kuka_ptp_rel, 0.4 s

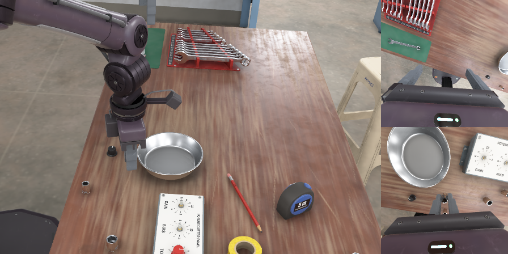R joints -41 122 21 120 -57 8 139, 396 -329 79, 1 0 -100, 0 -100 0, 16. L joints 116 22 -107 91 -84 24 156, 504 86 221, 0 0 -100, 0 -100 0, 110. Torso joints 750. Camera 297 -1081 738, 23 77 -60, 97 -25 5

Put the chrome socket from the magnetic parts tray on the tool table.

R: PTP_REL {A1 -5.13, A2 -2.15, A3 -2.86, A4 -0.28, A5 4.64, A6 -5.87, A7 -2.33}
R: GRIP(0.0)
